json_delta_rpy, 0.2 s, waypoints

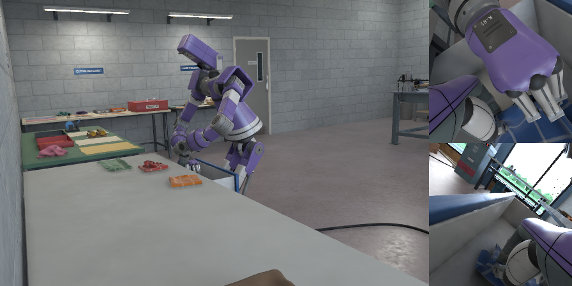R 260 52 676, -4 25 -97, -17 95 26, 1, tips 15 43 122, 16 59 125, 4 58 125, -12 54 122. L 342 68 677, -4 26 -97, -17 95 26, 1, tips 15 -44 123, 17 -61 125, 3 -58 124, -13 -53 121. Base. Camera 1135 1906 1257, -47 -86 -18, -87 48 -5

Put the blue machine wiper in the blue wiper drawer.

{"right": {"position": {"x": -0.6, "y": -1.9, "z": -1.4}, "grip": 0.00, "thumb": {"thumb_x": 3.6, "thumb_y": 26.6, "thumb_z": -13.9}, "index": {"index_x": 3.3, "index_y": -21.3, "index_z": -9.0}, "middle": {"middle_x": 0.6, "middle_y": -10.8, "middle_z": -5.1}, "ring": {"ring_x": -0.6, "ring_y": -0.6, "ring_z": 0.0}}, "left": {"position": {"x": 0.1, "y": -2.7, "z": -1.5}, "rotation": {"roll": 0.0, "pitch": -0.1, "yaw": 0.0}, "grip": 0.00, "thumb": {"thumb_x": 4.2, "thumb_y": -28.2, "thumb_z": -15.2}, "index": {"index_x": 2.9, "index_y": 21.6, "index_z": -8.7}, "middle": {"middle_x": 1.1, "middle_y": 8.9, "middle_z": -4.3}, "ring": {"ring_x": 0.0, "ring_y": -0.6, "ring_z": -0.3}}, "base": {"forward": -0.1, "left": 0.0, "turn_left": 0.0}}
